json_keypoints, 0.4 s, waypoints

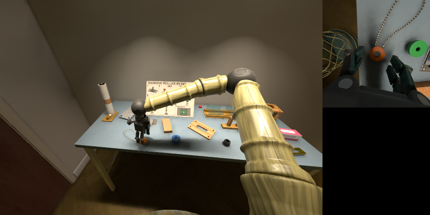R 626 7 59, 0 1 -100, 87 -49 0, 71. Head -11 34. Camera 137 -17 609, 81 -16 -56, -19 -98 0
{"arm": {"points": [625.6, 6.6, 178.7, 586.2, 29.4, 58.7, 665.9, -15.0, 58.7]}, "head": [-0.191, 0.592]}

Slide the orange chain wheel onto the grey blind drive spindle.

{"arm": {"points": [630.2, 13.0, 131.0, 590.3, 34.6, 11.0, 670.3, -9.1, 11.1]}}
